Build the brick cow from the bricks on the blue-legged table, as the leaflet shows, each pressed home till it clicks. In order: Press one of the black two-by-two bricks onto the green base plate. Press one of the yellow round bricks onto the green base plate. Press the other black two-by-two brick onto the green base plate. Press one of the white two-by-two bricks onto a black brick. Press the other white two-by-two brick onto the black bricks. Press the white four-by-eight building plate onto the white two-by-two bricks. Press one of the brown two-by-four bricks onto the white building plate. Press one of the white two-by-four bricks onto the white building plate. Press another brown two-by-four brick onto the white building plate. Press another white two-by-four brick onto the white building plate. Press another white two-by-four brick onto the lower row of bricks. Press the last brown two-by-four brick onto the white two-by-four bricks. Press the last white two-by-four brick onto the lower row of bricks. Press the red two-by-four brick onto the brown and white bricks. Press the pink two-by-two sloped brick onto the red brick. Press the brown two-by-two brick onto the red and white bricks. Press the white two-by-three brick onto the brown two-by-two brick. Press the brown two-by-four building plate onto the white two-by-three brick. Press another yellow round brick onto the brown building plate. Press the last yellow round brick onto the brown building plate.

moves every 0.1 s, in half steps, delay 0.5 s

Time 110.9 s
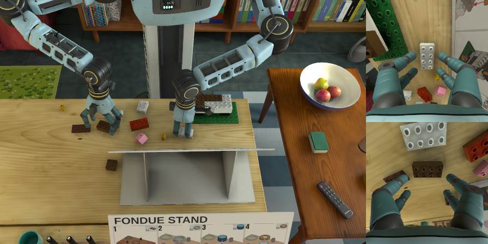C556 R438741402494598480594500467072t518456631i519545631m481544631r481456631e380661451 L506741402500600500483500401039t518528631i519472631m481472631r481528631e572670438

hold
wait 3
L502512502
L504526502
L504532502
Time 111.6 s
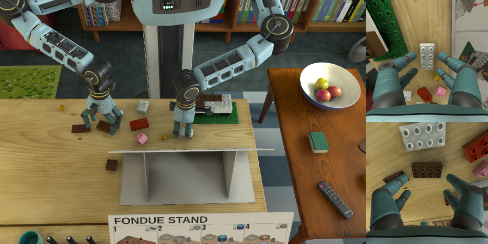C556 R438741402494598480594500467072t518456631i519545631m481544631r481456631e380661451 L506742402500600500483500401039t518528631i519472631m481472631r481528631e572670438

L504528502
L502518504
L500510502
L500504502500500500500
hold
